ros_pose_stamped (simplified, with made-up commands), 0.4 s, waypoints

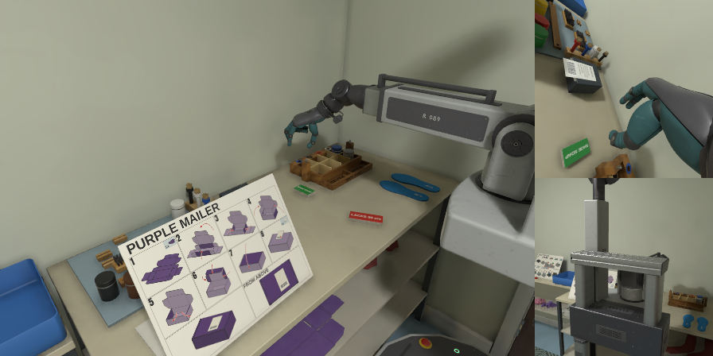R 697 41 222, 23 -2 -97, 73 66 16, 54, tips 15 13 122, 24 82 123, 6 82 123, -8 31 78, -18 32 70. Base. Camera -63 892 675, 66 -60 -46, -68 -73 -2
pose: {position: {x: 0.6973, y: 0.0407, z: 0.2220}, orientation: {x: 0.408, y: 0.906, z: 0.039, w: 0.107}}
gripper: {position: 0.0540}
thumb: {thumb_x: 0.0147, thumb_y: 0.0132, thumb_z: 0.1220}
index: {index_x: 0.0239, index_y: 0.0822, index_z: 0.1231}
middle: {middle_x: 0.0061, middle_y: 0.0821, middle_z: 0.1226}
ring: {ring_x: -0.0084, ring_y: 0.0314, ring_z: 0.0782}
little: {little_x: -0.0184, little_y: 0.0320, little_z: 0.0703}
base: {forward: 0.0000, left: 0.0000, turn_left: 0.000}

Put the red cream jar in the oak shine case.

pose: {position: {x: 0.6883, y: 0.1326, z: 0.2136}, orientation: {x: 0.195, y: 0.969, z: 0.055, w: 0.138}}
gripper: {position: 0.0546}
thumb: {thumb_x: 0.0147, thumb_y: 0.0131, thumb_z: 0.1220}
index: {index_x: 0.0240, index_y: 0.0824, index_z: 0.1231}
middle: {middle_x: 0.0060, middle_y: 0.0818, middle_z: 0.1225}
ring: {ring_x: -0.0084, ring_y: 0.0313, ring_z: 0.0780}
little: {little_x: -0.0178, little_y: 0.0316, little_z: 0.0698}
base: {forward: 0.0000, left: -0.0003, turn_left: 0.000}
